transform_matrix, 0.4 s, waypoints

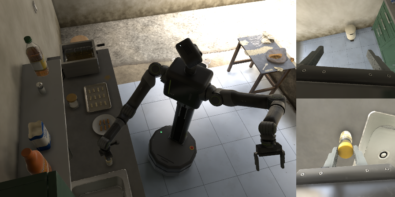R 695 -268 134, -1 0 -100, 49 87 0, 38. L 458 626 584, 48 48 -73, 53 -83 -20, 110. Camera 1189 291 1779, -53 -28 -80, -50 87 3
right matrix: -0.873 0.488 -0.005 0.695 0.488 0.873 0.000 -0.268 0.005 -0.002 -1.000 0.134; gripper: 0.038
left matrix: 0.701 0.529 0.479 0.458 0.292 -0.825 0.484 0.626 0.651 -0.199 -0.733 0.584; gripper: 0.110

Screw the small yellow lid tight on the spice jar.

right matrix: -0.856 0.494 0.154 0.689 0.487 0.869 -0.086 -0.263 -0.177 0.001 -0.984 0.122; gripper: 0.000
left matrix: 0.701 0.529 0.479 0.457 0.292 -0.825 0.484 0.625 0.651 -0.199 -0.732 0.585
